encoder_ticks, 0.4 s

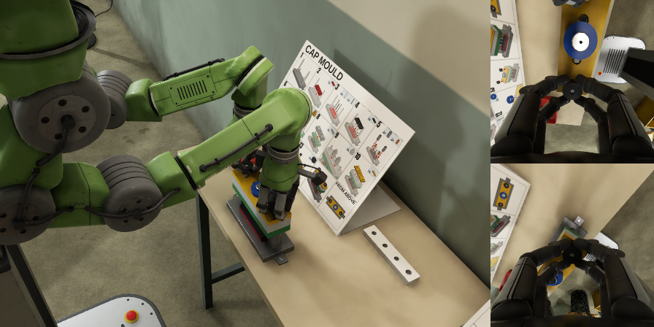R joints 0 -34 88 54 127 138 -87, 445 -198 141, -1 0 -100, -82 -57 1, 5, tips 19 -10 145, 18 10 145, -18 10 144, -18 -10 145. L joints -35 0 50 64 116 153 155, 450 -57 142, 0 0 -100, -100 -8 0, 7, tips 19 11 146, 18 -12 145, -18 -10 145, -18 10 145. Torso joints 760. Base. Camera 35 -767 920, 37 63 -68, 87 -48 2
2046,1659,3044,2665,3497,3618,1055,5,19,-10,145,18,10,145,-18,10,144,-18,-10,145,1653,2053,2620,2775,3365,3786,3814,7,19,11,146,18,-12,145,-18,-10,145,-18,10,145,760,0,0,2048

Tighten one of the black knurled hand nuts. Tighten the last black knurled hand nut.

2044,1660,3038,2676,3492,3623,1091,0,19,-4,143,18,2,142,-18,3,142,-18,-2,142,1653,2050,2631,2767,3368,3783,3778,0,18,8,145,18,-8,145,-18,-6,145,-18,7,145,760,0,0,2048
